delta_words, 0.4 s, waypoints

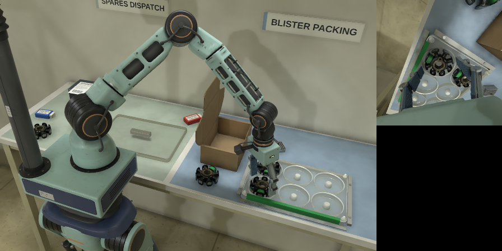R 264 849 905, 12 99 5, -41 1 91, 99. Base. Camera 897, 0 56 83, 100 -1 0

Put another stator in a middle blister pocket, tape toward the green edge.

R left 58 up 50 away 9 ccw 26 tipleft 1 open 7 B500500500
